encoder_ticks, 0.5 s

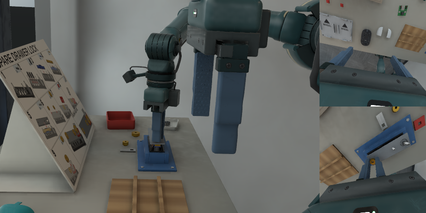R joints 102 34 -112 102 -83 73 -97, 454 -136 72, 0 1 -100, -31 -95 0, 15. L joints -31 128 35 99 121 -84 28, 438 343 253, 0 0 -100, 0 -100 0, 110. Torso joints 345. Base. Camera 521 709 360, -8 -97 -25, -100 7 5
3204,2438,769,3203,1102,2873,939,15,1701,3501,2444,3171,3428,1094,2365,110,345,0,0,2048

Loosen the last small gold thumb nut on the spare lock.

3186,2445,793,3204,1088,2890,241,0,1701,3501,2444,3171,3428,1094,2365,110,345,0,0,2048
